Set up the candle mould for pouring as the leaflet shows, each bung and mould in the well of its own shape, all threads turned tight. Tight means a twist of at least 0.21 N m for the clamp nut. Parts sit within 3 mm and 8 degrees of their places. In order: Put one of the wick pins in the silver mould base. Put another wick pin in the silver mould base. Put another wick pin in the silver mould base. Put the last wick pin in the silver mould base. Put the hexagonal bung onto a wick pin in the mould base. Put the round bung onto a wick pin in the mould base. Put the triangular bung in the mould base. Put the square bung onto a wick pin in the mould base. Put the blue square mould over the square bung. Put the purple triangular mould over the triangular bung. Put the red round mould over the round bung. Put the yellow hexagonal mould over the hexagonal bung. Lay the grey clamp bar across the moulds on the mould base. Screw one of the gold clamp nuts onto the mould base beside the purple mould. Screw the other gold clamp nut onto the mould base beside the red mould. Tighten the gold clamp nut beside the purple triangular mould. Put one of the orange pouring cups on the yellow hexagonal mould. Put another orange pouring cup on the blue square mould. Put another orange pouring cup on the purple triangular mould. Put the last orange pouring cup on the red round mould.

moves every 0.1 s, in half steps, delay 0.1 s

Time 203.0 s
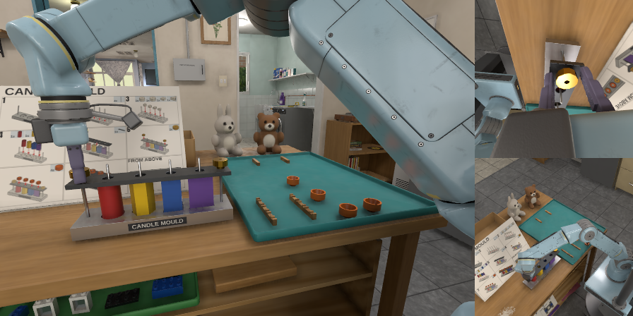C515 R433531345500600500438500578037e511465327

R507500513498408501500
R503500510500426500500
R499500506500454500500
R501500504500482500500
R500500500
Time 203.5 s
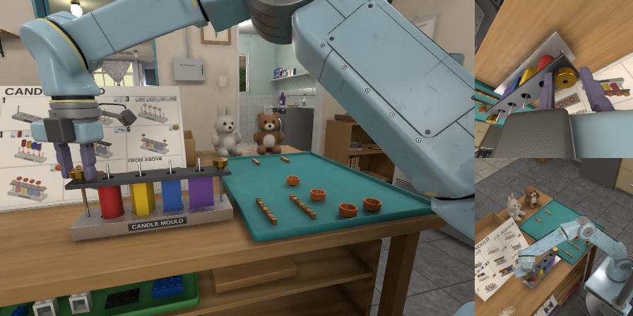C515 R434531348500600500403500523037e513466333

hold
R500500500500504500488
R498500497500524500500
R494500495500550500500
R494500492500576500500
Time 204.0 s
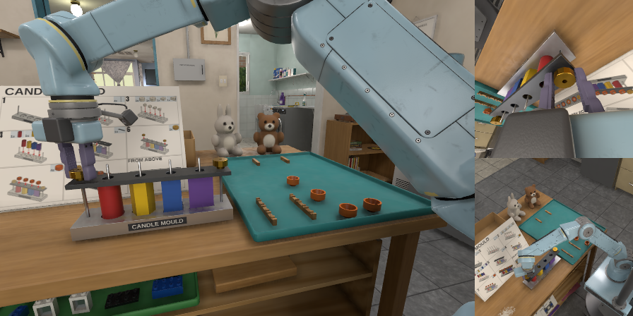C515 R434531347500600500406500535029e513466333

R490500490500596500493
R489500491500604500500
R487502492500608500500
R485502496500608500500
R484502499500606500500
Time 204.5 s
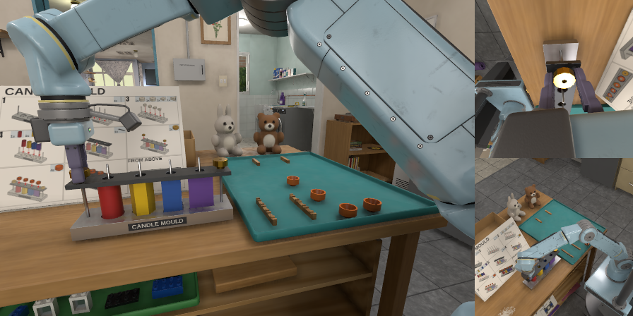C515 R432531345500600500470500595029e510465327

R484502502499606498500
R485502506499610498500
R484502509500612500500
R487502512500610500500
R489502513502612499500
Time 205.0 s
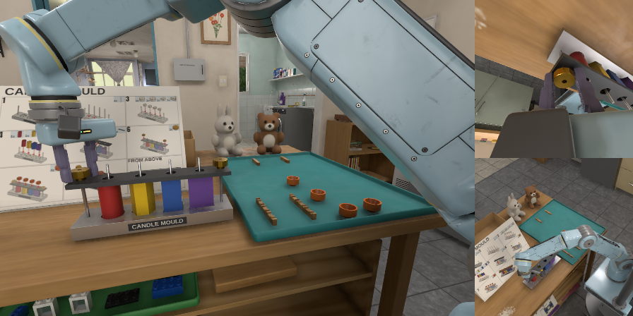C515 R428531345500600500565500576029e505467321

R492502516502612499500
R495502516500610500500
R497502517500612500500
R500502517502612499500
R505502516502612499500
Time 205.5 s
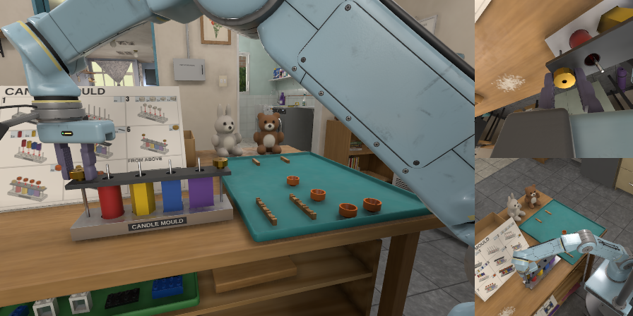C515 R427531349500600500598500481029e501470317

R506502515500610500500
R509502513500612500500
R513502511499612498500
R513502508499612498500
R514502505502610499500
